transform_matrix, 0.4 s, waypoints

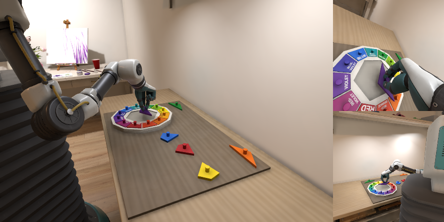R 418 -318 80, 3 0 -100, 99 14 3, 6, tips 15 35 124, 24 55 126, 7 56 126, -10 40 64, -21 39 58. Base. Camera -254 -800 407, 81 44 -39, 47 -88 -3
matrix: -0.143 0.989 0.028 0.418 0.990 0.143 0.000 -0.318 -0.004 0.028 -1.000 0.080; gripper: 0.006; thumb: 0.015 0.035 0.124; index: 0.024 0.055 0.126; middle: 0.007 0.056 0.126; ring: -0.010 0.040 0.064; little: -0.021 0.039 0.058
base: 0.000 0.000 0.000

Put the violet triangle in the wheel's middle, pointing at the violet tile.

matrix: -0.099 0.995 0.031 0.390 0.995 0.099 0.001 -0.259 -0.002 0.031 -1.000 0.075; gripper: 0.000; thumb: 0.015 0.037 0.124; index: 0.023 0.053 0.125; middle: 0.006 0.055 0.125
